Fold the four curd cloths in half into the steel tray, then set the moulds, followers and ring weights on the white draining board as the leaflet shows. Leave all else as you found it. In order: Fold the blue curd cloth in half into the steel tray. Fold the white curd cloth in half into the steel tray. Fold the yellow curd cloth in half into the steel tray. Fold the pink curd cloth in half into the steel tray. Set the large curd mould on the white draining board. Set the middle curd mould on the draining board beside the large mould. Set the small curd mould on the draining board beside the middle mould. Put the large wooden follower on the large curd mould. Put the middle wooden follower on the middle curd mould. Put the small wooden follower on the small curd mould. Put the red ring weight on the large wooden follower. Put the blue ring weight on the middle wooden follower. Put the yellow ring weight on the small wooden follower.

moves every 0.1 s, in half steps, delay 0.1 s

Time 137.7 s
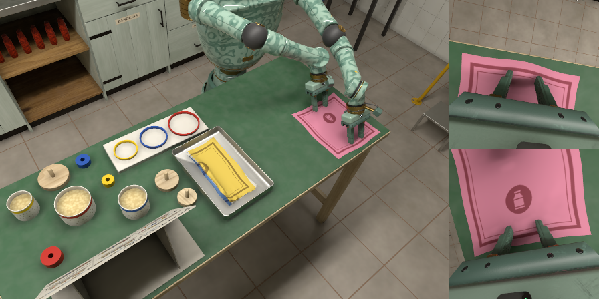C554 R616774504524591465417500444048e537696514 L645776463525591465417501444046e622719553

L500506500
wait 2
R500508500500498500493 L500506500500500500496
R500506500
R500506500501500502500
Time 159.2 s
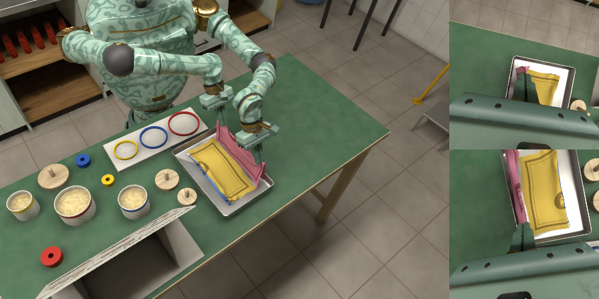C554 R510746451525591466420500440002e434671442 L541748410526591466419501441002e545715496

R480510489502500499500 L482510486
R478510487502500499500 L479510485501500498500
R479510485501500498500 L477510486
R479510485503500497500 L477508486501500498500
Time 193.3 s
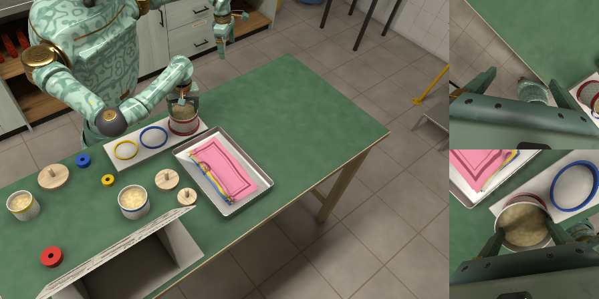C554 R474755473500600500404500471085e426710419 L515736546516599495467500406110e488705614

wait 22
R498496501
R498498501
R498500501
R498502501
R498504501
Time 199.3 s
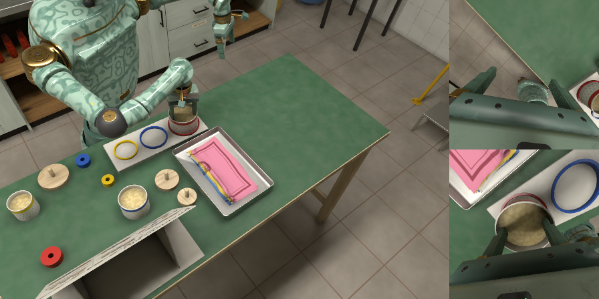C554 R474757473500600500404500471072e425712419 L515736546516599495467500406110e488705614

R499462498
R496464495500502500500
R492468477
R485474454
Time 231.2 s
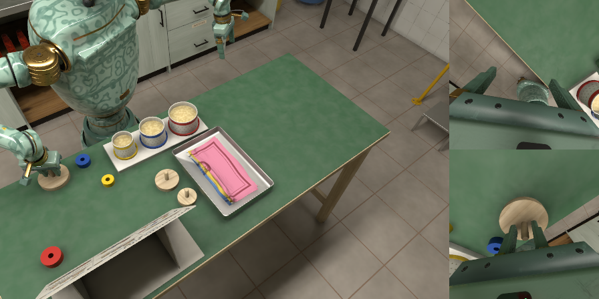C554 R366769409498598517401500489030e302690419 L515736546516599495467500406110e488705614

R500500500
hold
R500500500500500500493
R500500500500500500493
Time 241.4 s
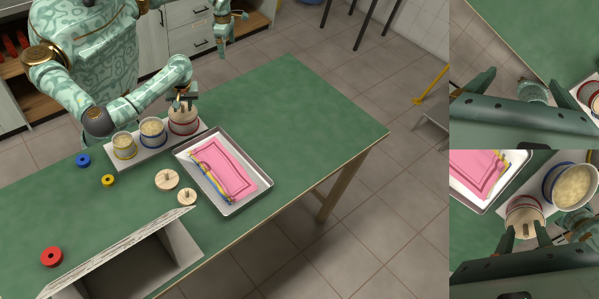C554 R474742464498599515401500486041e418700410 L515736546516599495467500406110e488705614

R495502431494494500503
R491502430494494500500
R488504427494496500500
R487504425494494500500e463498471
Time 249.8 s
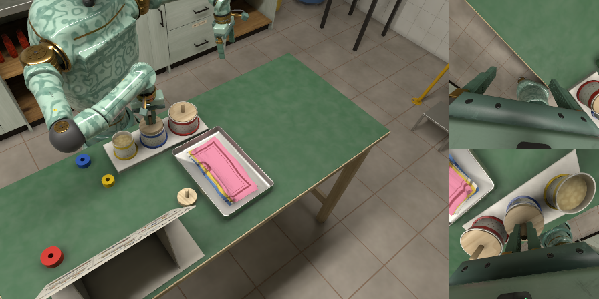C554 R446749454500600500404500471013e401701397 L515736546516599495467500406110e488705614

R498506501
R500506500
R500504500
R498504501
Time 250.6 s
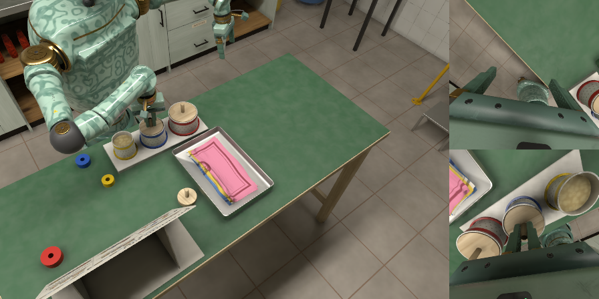C554 R446751454500600500404500471013e401703397 L515736546516599495467500406110e488705614

R498498501
hold
hold
hold
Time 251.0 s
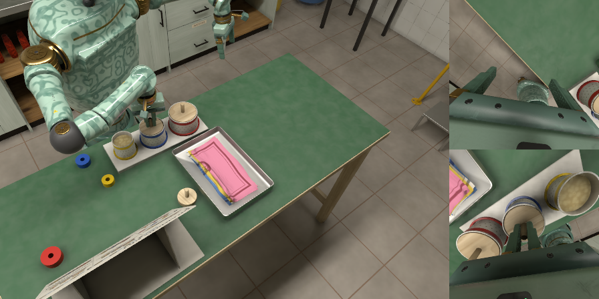C554 R446751454500600500404500472013e401703397 L515736546516599495467500406110e488705614

hold
hold
R500500500500500500527
hold
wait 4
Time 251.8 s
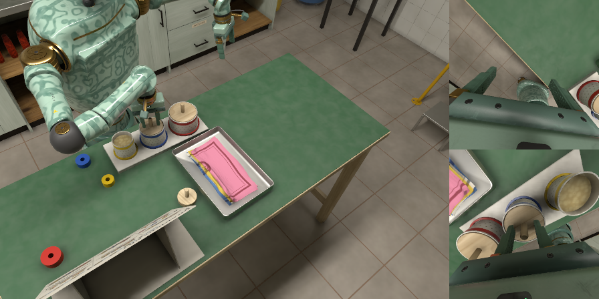C554 R446751454500600500404500472040e401703397 L515736546516599495467500406110e488705614

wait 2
R499486498
R499474498502500501500
R502468493502502501500
R504470484
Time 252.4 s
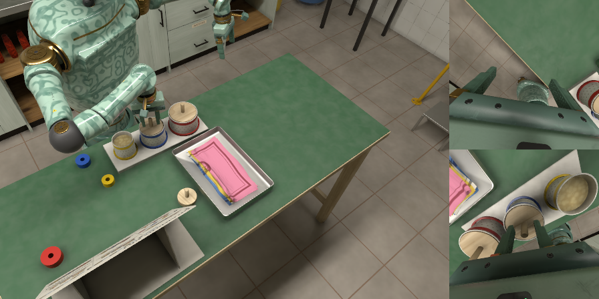C554 R446749454500600500404500471040e401701397 L515736546516599495467500406110e488705614

R510474470500502500500
R519480455500502500500
R525488447500504500500
R528496444498504501500
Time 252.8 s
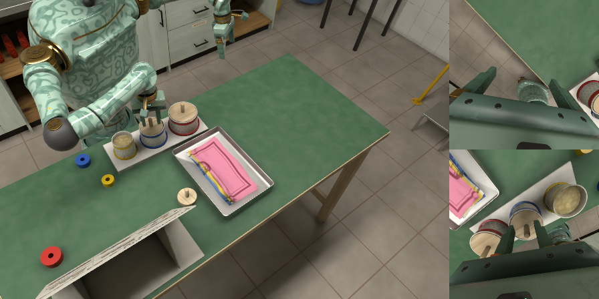C554 R448743448500600501404500473040e398697396 L515736546516599495467500406110e488705614

R532502441498504501500
R535504438499506498500
R538506435499506498500
R540508435
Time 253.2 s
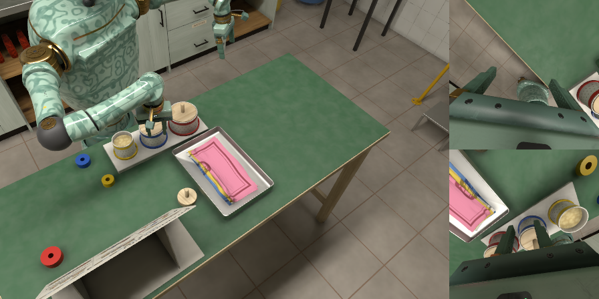C554 R456743434500600501403500477040e395696394 L515736546516599495467500406110e488705614

R542508432498504501500
R542508432498506501503
R542510432499508498500
R542512434499506498500
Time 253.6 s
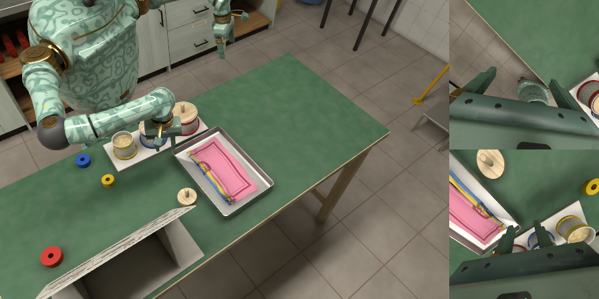C554 R464745422499600501402499480043e397695395 L515736546516599495467500406110e488705614

R540516435498506499500
R539516439498506499500
R536518442499506498500
R533520447500506500500
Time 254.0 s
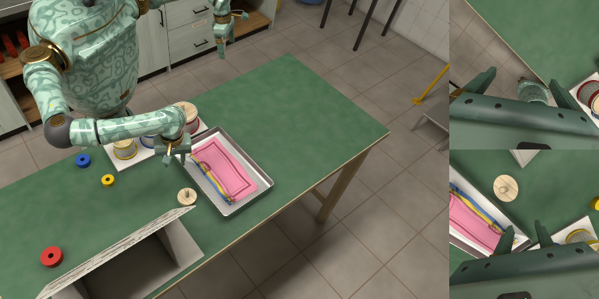C554 R473749406500600501401500485043e402696398 L515736546516599495467500406110e488705614

R531522454498506501500
R527522461498504499500
R523522469
R517522472
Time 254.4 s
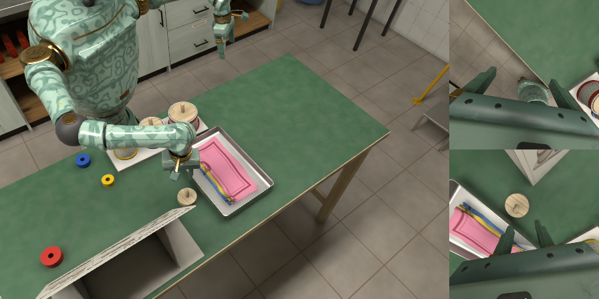C554 R479753398499600501401499488043e407697400 L515736546516599495467500406110e488705614

R515522479
R510520485
R506512492
R501504498
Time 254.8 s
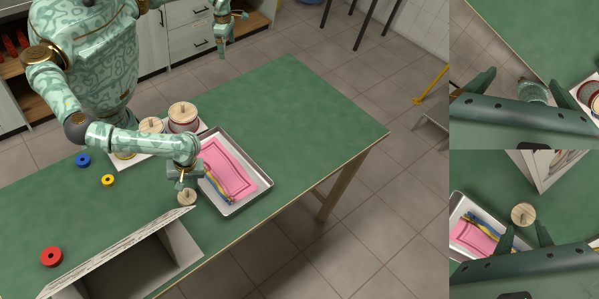C554 R482758393500600501401500489043e411700403 L515736546516599495467500406110e488705614

hold
R498498501
hold
hold
R500498500
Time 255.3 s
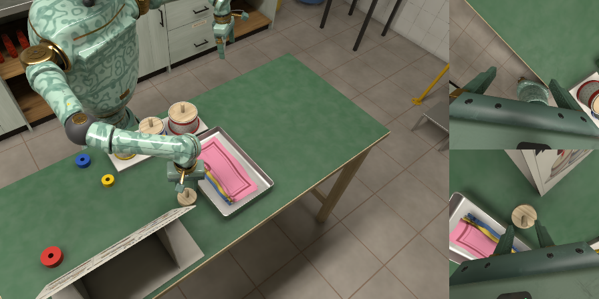C554 R482758392500600500401500488043e411700403 L515736546516599495467500406110e488705614

hold
R500498500
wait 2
R498506501500500500497
R498514501500500500494
R498522501
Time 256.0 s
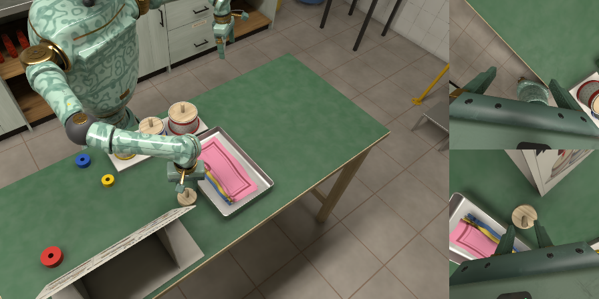C554 R482759392500600500401500488037e411700403 L515736546516599495467500406110e488705614

R500528500500502500497
R498532501
R498530501500500500496e499524502
R498524499
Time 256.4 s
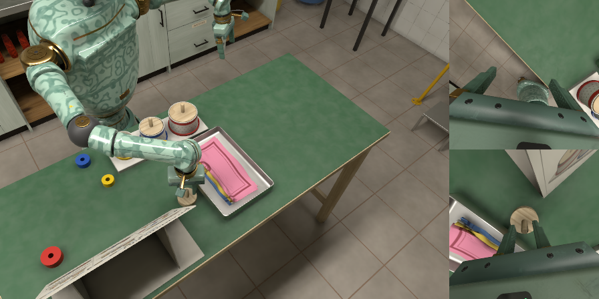C554 R482765392500600501401500489030e411703404 L515736546516599495467500406110e488705614

R498518499
hold
R500502500
hold
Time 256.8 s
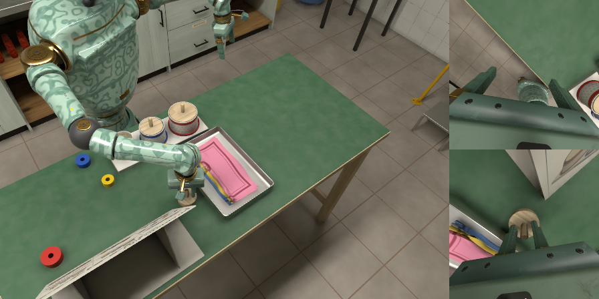C554 R482768392500600501401500489030e411706404 L515736546516599495467500406110e488705614

hold
R498498501498500499482
hold
R498498501500500500500
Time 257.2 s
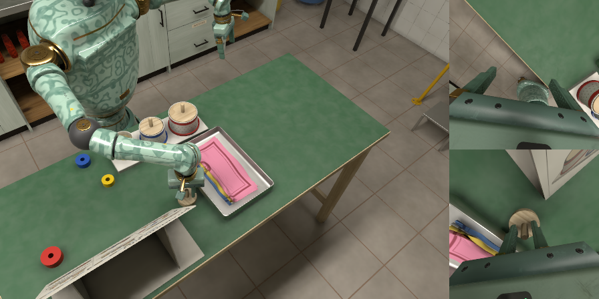C554 R482768392500600500401500489015e411706404 L515736546516599495467500406110e488705614

hold
hold
hold
R500500500500500500493
R500500500500500500493
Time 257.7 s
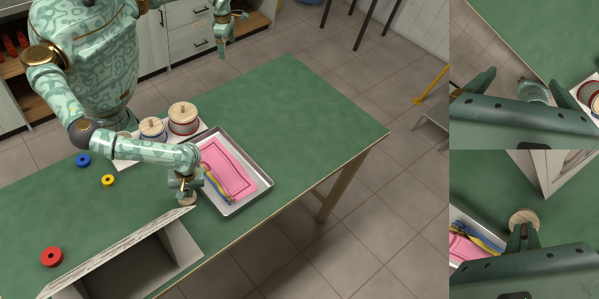C554 R482768392500600500401500489014e411706404 L515736546516599495467500406110e488705614

R500500500500500500493
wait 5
R498488501
R499476502
R497468503
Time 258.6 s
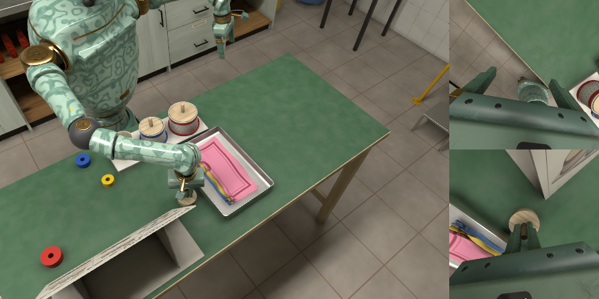C554 R482768392500600500401500489013e411706404 L515736546516599495467500406110e488705614

R493466506
R490460507
R484458511
R476458517
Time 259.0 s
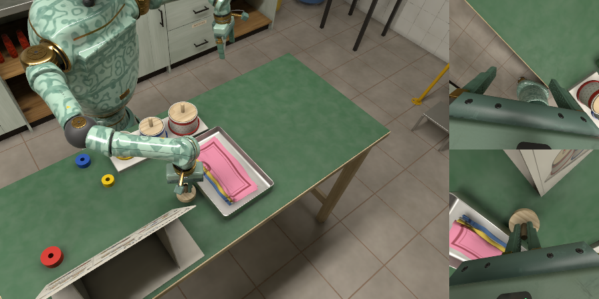C554 R481761393500600500401500489013e409702402 L515736546516599495467500406110e488705614

R468458526
R460460530
R455464533
R450468537
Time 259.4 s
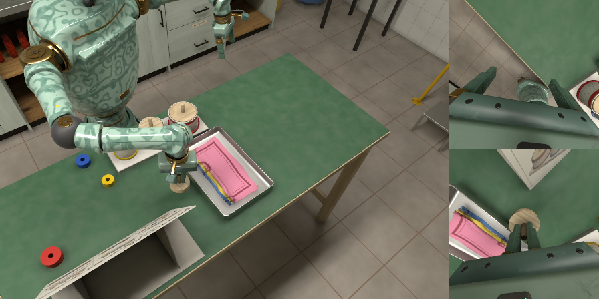C554 R474751398500600499401500489013e400697396 L515736546516599495467500406110e488705614

R449474539
R445476542
R442478545
R441480548
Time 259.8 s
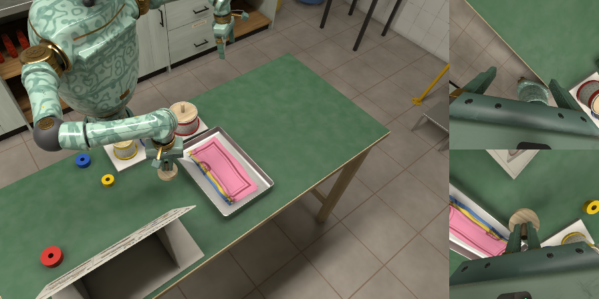C554 R463746407500600499401500489013e390695392 L515736546516599495467500406110e488705614

R439484548e459506486
R439488548
R439492548
R441494548
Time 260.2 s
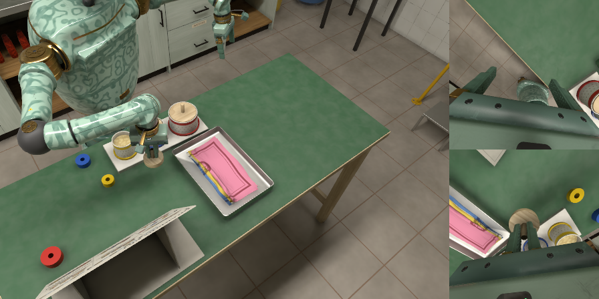C554 R452743415500600499401500489013e384695390 L515736546516599495467500406110e488705615

R442496545502500499500
R445498542
R445498542
R451498539
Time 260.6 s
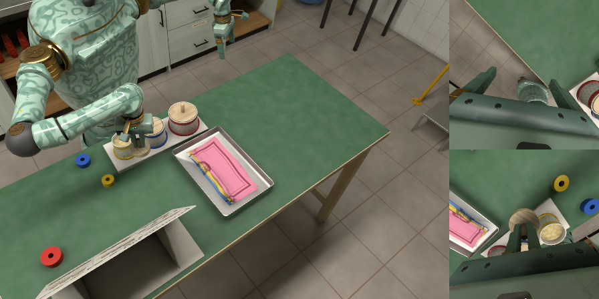C554 R439743425501600499401501489013e376696388 L515736546516599495467500406110e488705615

R452500536
R458500535
R463500531
R468504526
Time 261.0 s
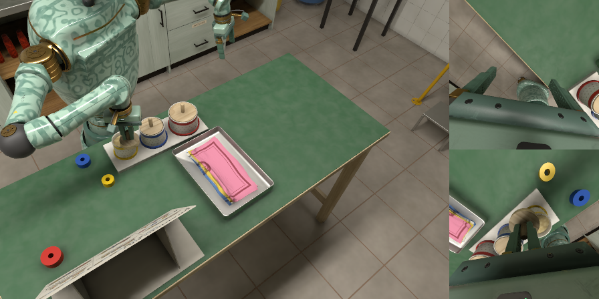C554 R429743433501600500401501489013e372697388 L515736546516599495467500406110e488705615

R471508523
R474510520
R480510516
R488506508
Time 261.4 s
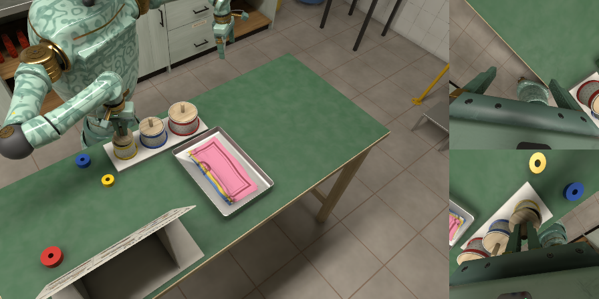C554 R423745437500600500401500489013e371698388 L515736546516599495467500406110e488705614

R497502503
hold
hold
hold
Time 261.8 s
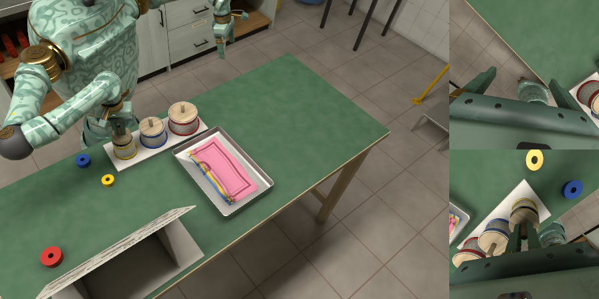C554 R423745438500600500401500489013e371698388 L515736546516599495467500406110e488705614

hold
R498502499
R499506498
R499508498
R500508500
R498508501
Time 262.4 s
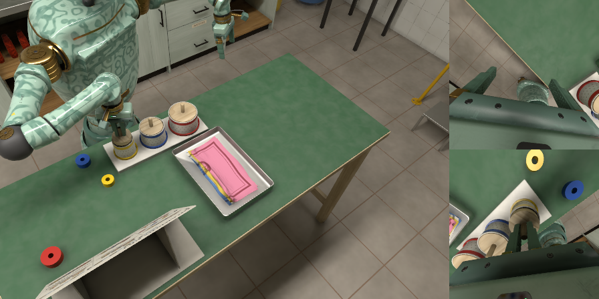C554 R423747438500600500401500489013e370699388 L515736546516599495467500406110e488705615

R498508501
R498508501
R498508501
R500508500
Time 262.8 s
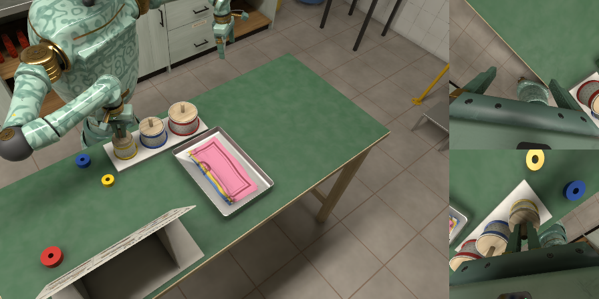C554 R423748438500600500401500489013e370700388 L515736546516599495467500406110e488705615

R500506500
R500506500
R498504501
R498504501
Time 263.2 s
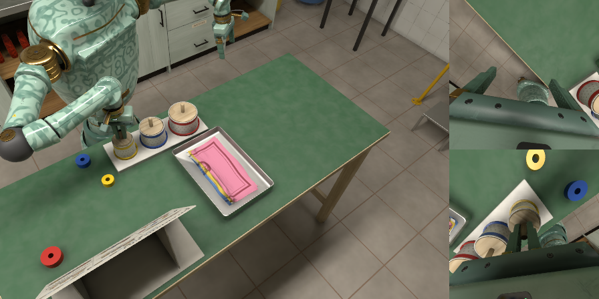C554 R423750438500600500401500489013e370701388 L515736546516599495467500406110e488705615

hold
R500504500
R500504500
R498504501
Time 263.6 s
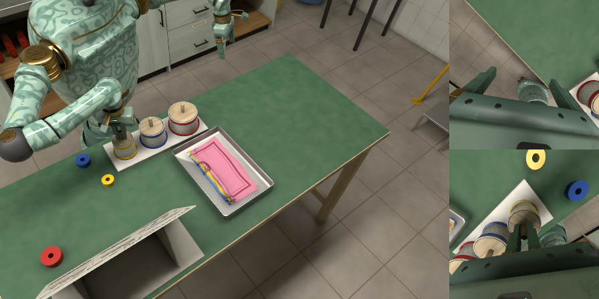C554 R423751438500600500401500489013e370701388 L515736546516599495467500406110e488705615

R500498500
hold
hold
R498500501
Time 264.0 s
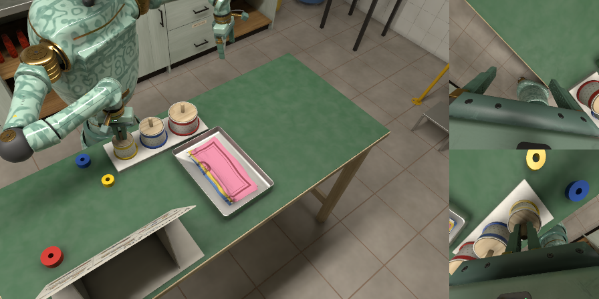C554 R423751438500600500401500489013e370701388 L515736546516599495467500406110e488705614

hold
hold
R500500500500500500527
hold
hold
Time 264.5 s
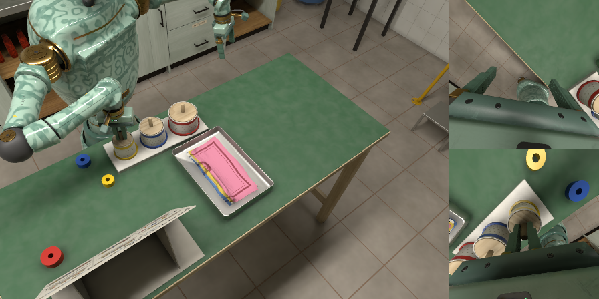C554 R423751437500600500401500489030e370701388 L515736546516599495467500406110e488705614

hold
R499498502
hold
hold
hold
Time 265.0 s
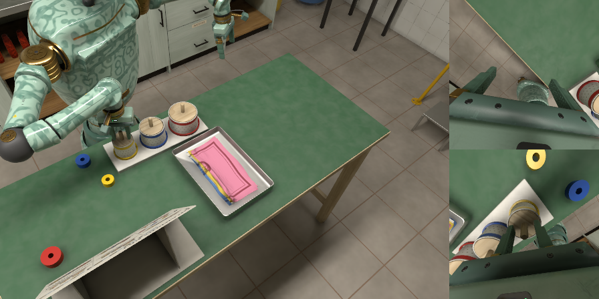C554 R423751438500600500401500489040e370701388 L515736546516599495467500406110e488705615

R499486498
R498474494
R499468490
R502470483
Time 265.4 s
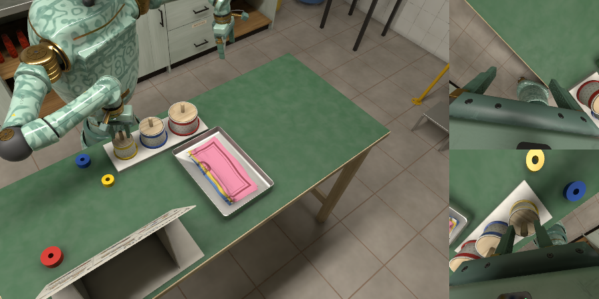C554 R423747437500600500401500489040e369699388 L515736546516599495467500406110e488705614

R504476468501498502500
R506480453
R502488448500500500500
R497496445500502500505
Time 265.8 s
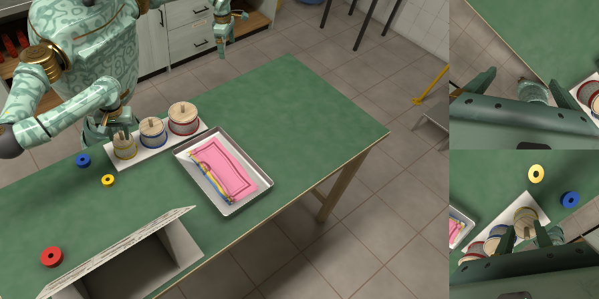C554 R424743429500600500401500488040e366697388 L515736546516599495467500406110e488705615

R490502443
R484504436500500500507
R477506432
R471508427498500501504
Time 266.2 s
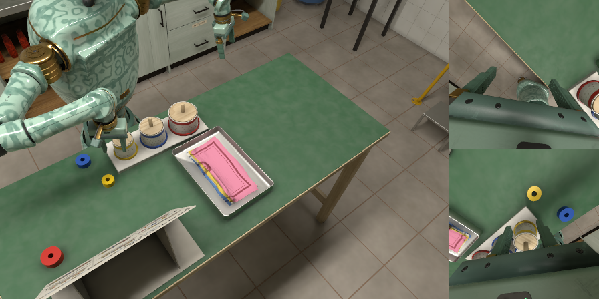C554 R421744417500600501401500489050e356696388 L515736546516599495467500406110e488705615

R467510424
R462510421498500501505
R460512422
R459512420500500500505
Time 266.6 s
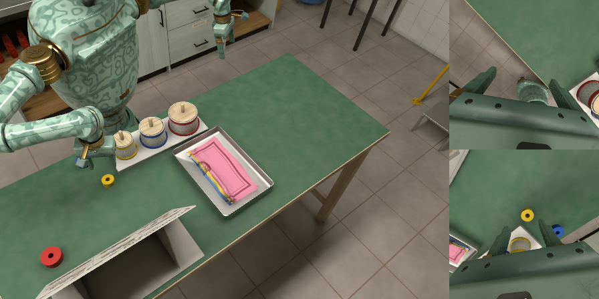C554 R414746401500600500401500488059e344697390 L515736546516599495467500406110e488705615

R461512419
R463512419498500501505
R464514421
R462514421498500501504
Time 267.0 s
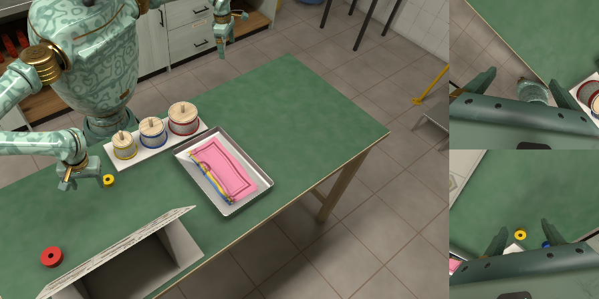C554 R406748383500600500401500488069e335697393 L515736546516599495467500406110e488705615

R460512424
R460512424500500500505
R463514425
R464516429
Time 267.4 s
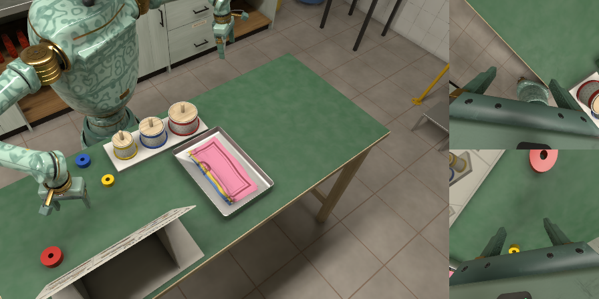C554 R398751367500600501401500488078e331697395 L515736546516599495467500406110e488705615

R467516434
R469516440
R472518443
R477518448
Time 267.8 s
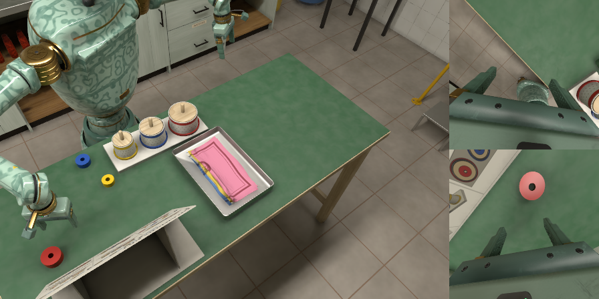C554 R391755353500600501401500488078e331698394 L515736546516599495467500406110e488705615

R481518453
R484520459
R488522464
R490524470
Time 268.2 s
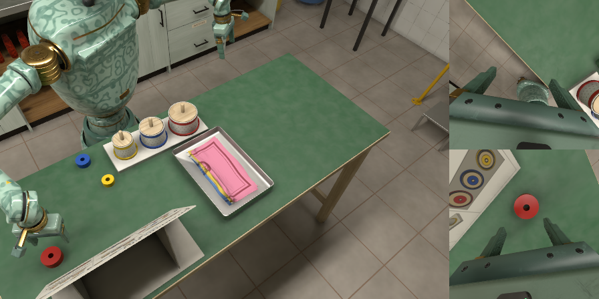C554 R387760343500600501401500488078e335699393 L515736546516599495467500406110e488705615

R491522474
R493518481
R495512489
hold
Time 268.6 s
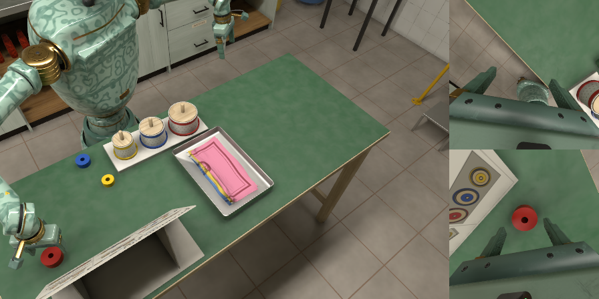C554 R386764339500600501401500488078e337700392 L515736546516599495467500406110e488705615

hold
hold
R500504500
R500512500500500500497
R499522498
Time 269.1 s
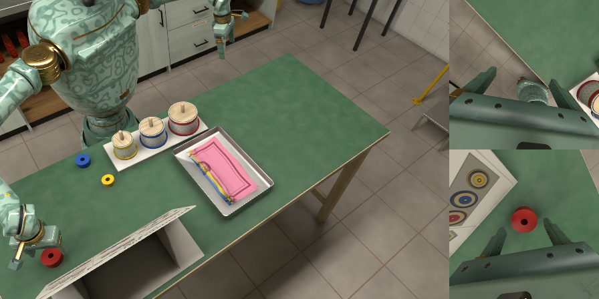C554 R386765339500600501401500488078e338700392 L515736546516599495467500406110e488705615

R499526498498502499500
R499528498
R499526498500500500495
R499522498
